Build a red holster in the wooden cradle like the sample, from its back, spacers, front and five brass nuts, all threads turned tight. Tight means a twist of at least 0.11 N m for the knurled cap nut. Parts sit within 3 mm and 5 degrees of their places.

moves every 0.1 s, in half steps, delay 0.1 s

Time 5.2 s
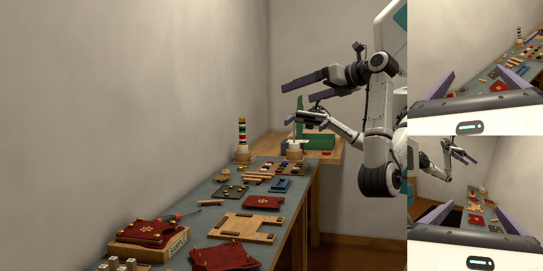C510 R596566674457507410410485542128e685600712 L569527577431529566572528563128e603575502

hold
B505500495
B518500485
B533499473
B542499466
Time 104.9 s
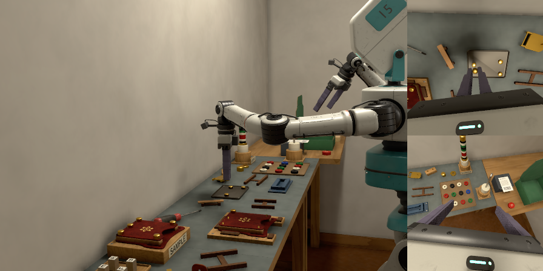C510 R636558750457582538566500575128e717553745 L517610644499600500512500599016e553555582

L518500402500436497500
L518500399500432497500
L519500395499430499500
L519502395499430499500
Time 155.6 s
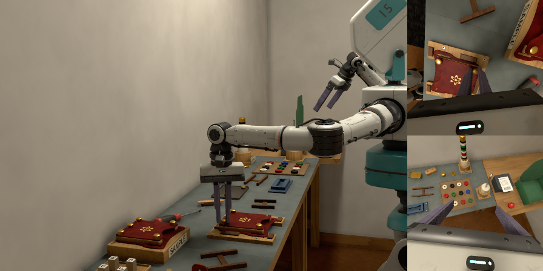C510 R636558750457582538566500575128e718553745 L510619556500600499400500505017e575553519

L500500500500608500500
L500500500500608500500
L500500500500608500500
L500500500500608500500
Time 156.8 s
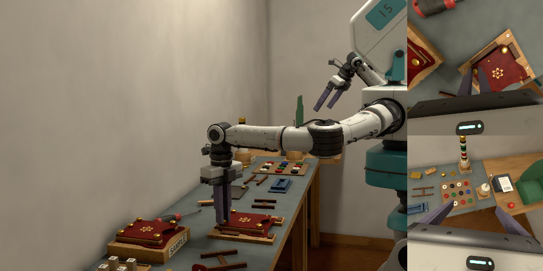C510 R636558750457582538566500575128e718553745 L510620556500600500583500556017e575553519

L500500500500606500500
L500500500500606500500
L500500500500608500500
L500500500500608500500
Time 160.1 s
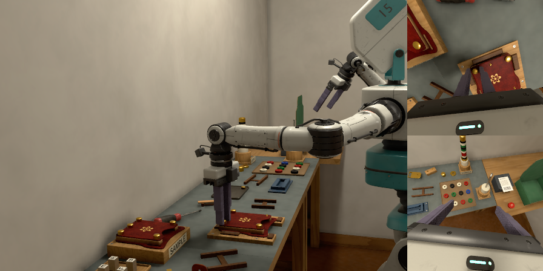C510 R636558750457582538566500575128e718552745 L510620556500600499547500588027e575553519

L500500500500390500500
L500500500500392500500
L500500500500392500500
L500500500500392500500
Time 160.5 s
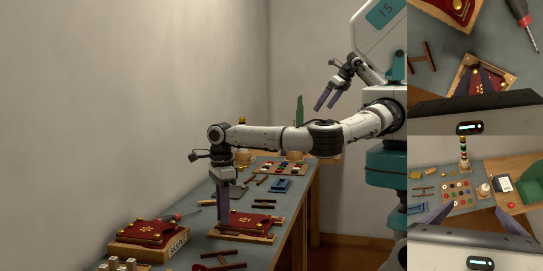C510 R636558750457582538566500575128e718552745 L510620556500600500465500594027e575553519

L500500500500392500500
L500500500500392500500
L500500500500392500500
L500500500500392500500
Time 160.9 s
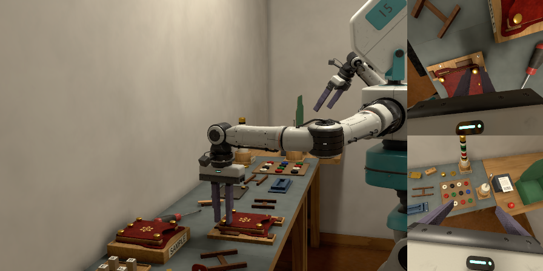C510 R636558750457582538566500575128e718552745 L510620556500600500407500537027e575553519

L500500500500392500500
L500500500500392500500
L500500500500398500500
L500500500501438499500
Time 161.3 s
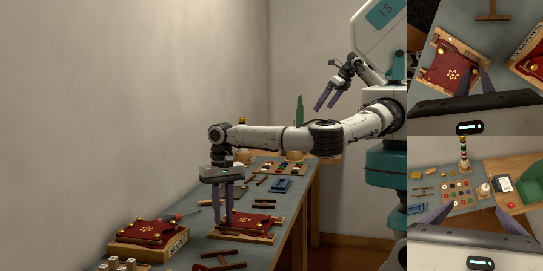C510 R636558750457582538566500575128e718552745 L510620556499600500410499456027e575553519

L500500500501480499500
hold
hold
L500500500500502500480
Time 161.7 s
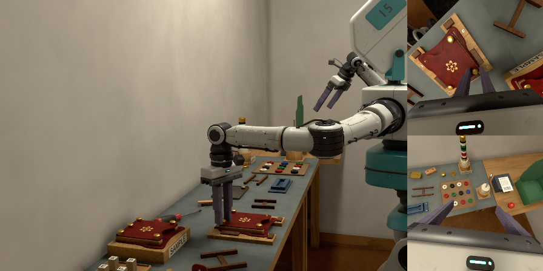C510 R636558750457582538566500575128e718552745 L510620556500600500426500433027e575553519

L500500500500510500500
L500500500500548500500
L500500500500588500500
L500500500499606501500
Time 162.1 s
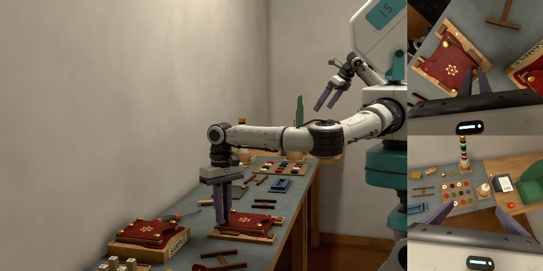C510 R636558750457582538566500575128e718552745 L510620556500600500411500454017e575553519

L500500500499608501500
L500500500500608500500
L500500500500608500500
L500500500500608500500
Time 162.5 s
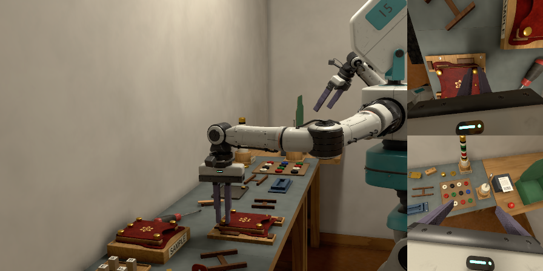C510 R636558750457582538566500575128e718552745 L510620556500600500406500535016e575553519

L500500500500608500500
L500500500500608500500
L500500500500608500500
L500500500500608500500
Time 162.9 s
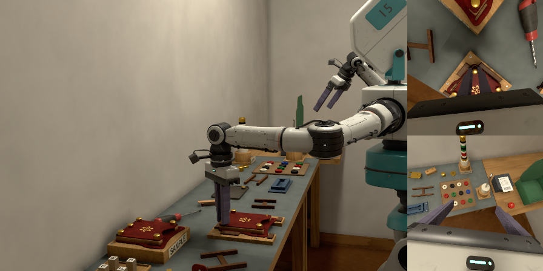C510 R636558750457582538566500575128e718552745 L510620556500600500463500593016e575553519

L500500500500608500500
L500500500501608501500
L500500500501606501500e501490496
L500500500500606500500
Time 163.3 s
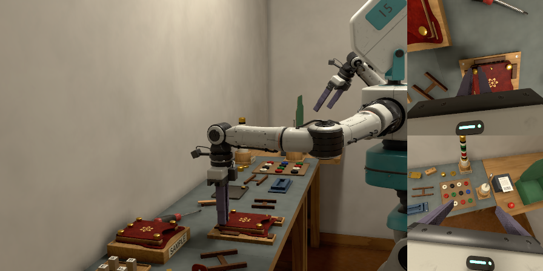C510 R636558750457582538566500575128e718552745 L510620556500600500544500590016e575553519

L500500500500608500500
L500500500500608500500
L500500500500608500500
L500500500500608500500
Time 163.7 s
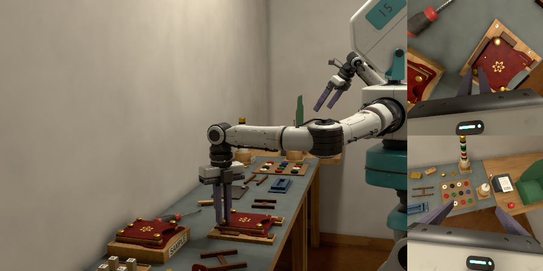C510 R636558750457582538566500575128e718552745 L510620556500600500596500529016e575553519

L500500500500608500500
L500500500500608500500
L500500500500608500500
L500500500501608501500
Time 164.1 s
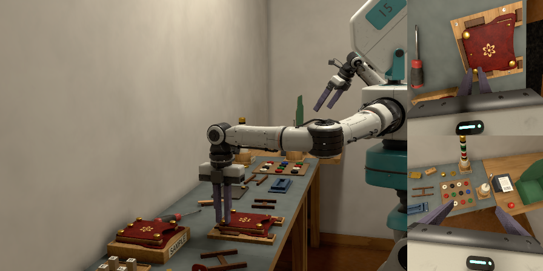C510 R636558750457582538566500575128e718552745 L510620556500600500586500449016e575553519

L500500500501608501500
L500500500500608500500
L500500500500608500500
L500500500500608500500
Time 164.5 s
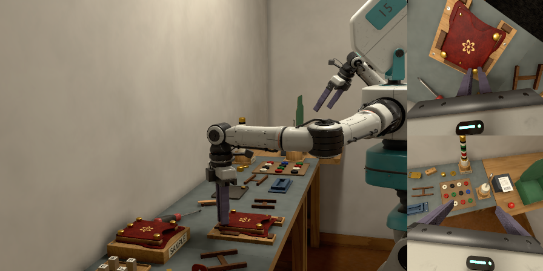C510 R636558750457582538566500575128e718552745 L510620556500600500520500402016e575553519

L500500500500600500500
L500500500501562501500
hold
L500500500500502500500
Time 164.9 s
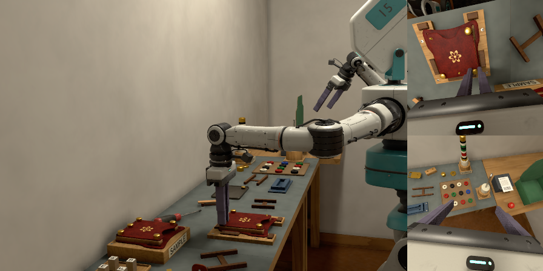C510 R636558750457582538566500575128e718552745 L510620556500600500462500407016e575553519

hold
hold
L500500500500502500511
L500500500500496500500
L500500500500456500500
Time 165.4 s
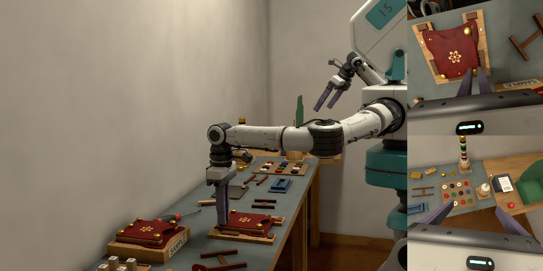C510 R636558750457582538566500575128e718552745 L510620556500600500462500408016e575553519

L500500500500412500500
L500500500500394500500
L500500500500392500500
L500500500500392500500
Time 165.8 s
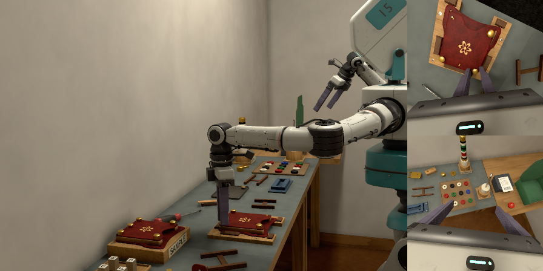C510 R636558750457582538566500575128e718552745 L510620556500600500526500403027e575553519

L500500500500392500500
L500500500501392499500
L500500500501392499500
L500500500500392500500
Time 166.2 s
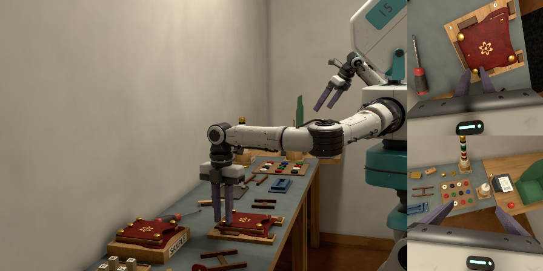C510 R636558750457582538566500575128e718552745 L510620556500600500589500454027e575553519

L500500500500392500500
L500500500500392500500
L500500500500392500500
L500500500500392500500
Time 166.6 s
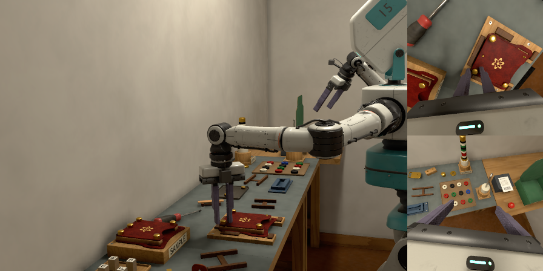C510 R636558750457582538566500575128e718552745 L510620556500600500594500535027e575553519

L500500500500390500500
L500500500500390500500
L500500500500392500500
L500500500500392500500e500494497
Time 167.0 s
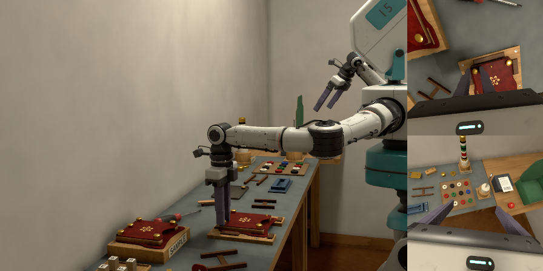C510 R636558750457582538566500575128e718552745 L510620556500600500536500593027e575553519

L500500500500392500500
L500498500500392500500
L500500500500392500500
L500502500500392500500
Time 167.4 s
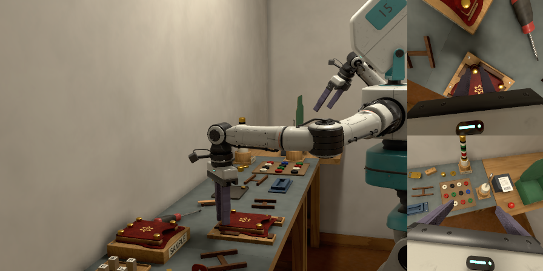C510 R636558750457582538566500575128e718552745 L510620556500600500455500589027e575553519

L500502500500392500500
L500500500500392500500
L500500500501392499500
L500500500501392499500
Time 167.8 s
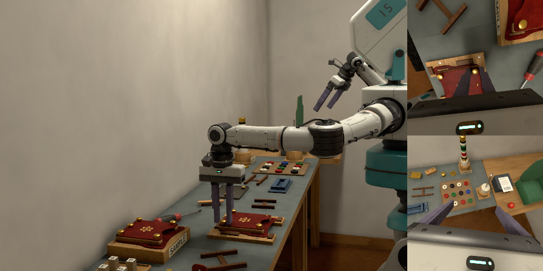C510 R636558750457582538566500575128e718552745 L510620556499600500404500527027e575553519

L500500500500392500500
L501500501500392500500
L500500500500398500500
L500500500500438500500
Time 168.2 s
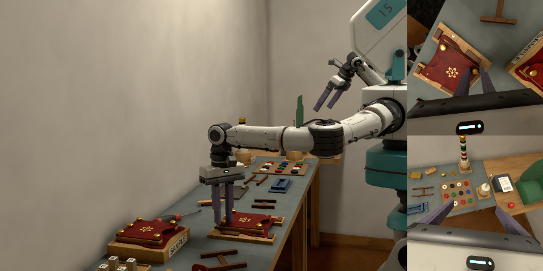C510 R636558750457582538566500575128e718552745 L510620556499600500415499447027e575553519

L500500500501480499500
hold
L500500500500500500500
hold
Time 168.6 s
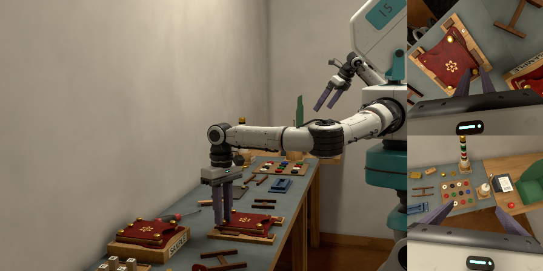C510 R636558750457582538566500575128e718552745 L510620556500600500426500433027e575553519

hold
L500500500500502500480
L500500500500512500500
L500500500500548500500
